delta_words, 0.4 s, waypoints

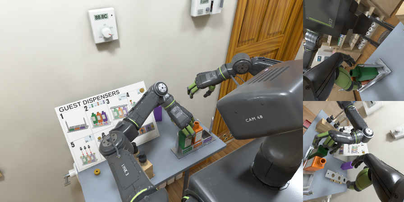R 197 479 712, -16 92 37, -99 -13 -9, 51, tips 15 14 125, 24 80 125, 7 81 125, -10 40 66, -21 39 59. L 128 593 602, 40 89 22, -49 0 87, 58, tips 15 -10 124, 24 -83 126, 6 -83 125, -10 -40 66, -21 -39 59. Base. Camera 1625, -2 58 82, 100 4 0

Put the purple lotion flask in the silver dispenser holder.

R left 76 down 26 away 51 tipnear 10 cw 29 tipright 1 close 11t500507500i500494500m500494500r500500499l500500500 L left 32 up 70 near 11 tipnear 2 ccw 18 tipright 1 open 1t500501500i500500500m500500500r500500500l500500500 B500500500
